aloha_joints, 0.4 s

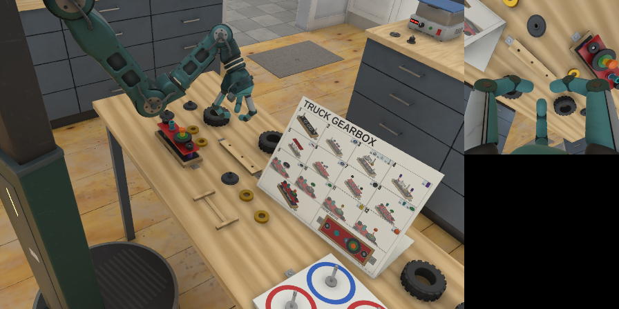R joints 23 22 109 -39 -109 -132, 428 -216 160, 0 0 -100, 2 100 0, 30, tips 0 -23 136, 20 12 136, -21 12 136. Torso joints 716. Base. Camera -377 -851 836, 61 48 -63, 65 -76 5
[0.393, 0.378, 1.910, -0.689, -1.906, -2.303, 0.20, 0.000, -0.023, 0.136, 0.020, 0.012, 0.136, -0.021, 0.012, 0.136, 0.716, 0.000, 0.000, 0.000]

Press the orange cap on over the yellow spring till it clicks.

done
